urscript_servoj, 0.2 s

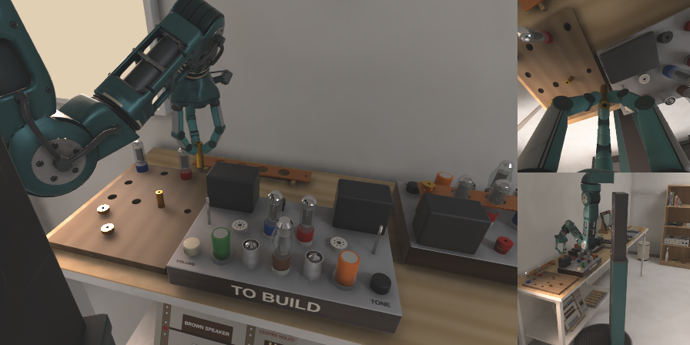R joints 51 1 122 36 -99 131, 327 -206 211, 1 0 -100, -98 -19 -1, 10, tips 0 -13 152, 13 7 152, -11 6 152. Torso joints 835. Base. Camera -251 -203 497, 83 -19 -52, -21 -98 2
servoj([0.8988, 0.0219, 2.1218, 0.6238, -1.7325, 2.2845])
rq_move(238)
set_thumb([0.000, -0.013, 0.152])
set_index([0.013, 0.007, 0.152])
set_middle([-0.011, 0.006, 0.152])
set_torso([0.835])
set_base([0.000, 0.000, 0.0000])

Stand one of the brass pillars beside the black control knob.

servoj([0.9976, 0.0565, 2.1413, 0.5936, -1.7522, 2.3620])
rq_move(255)
set_thumb([0.000, -0.003, 0.147])
set_index([0.000, 0.000, 0.144])
set_middle([0.003, -0.002, 0.145])
set_base([0.000, 0.000, -0.0001])
